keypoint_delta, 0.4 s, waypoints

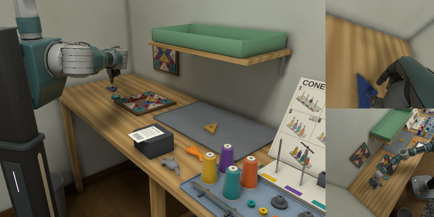R -332 501 1664, 0 100 0, -5 0 100, 11, tips 15 28 124, 15 66 125, 6 43 74, -10 40 66, -21 39 59. Base. Camera 558, -1 39 92, 100 3 0

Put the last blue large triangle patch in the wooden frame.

R501531502500500496500500505t500499500i499499500m500500500r500500500l500500501 B500500500
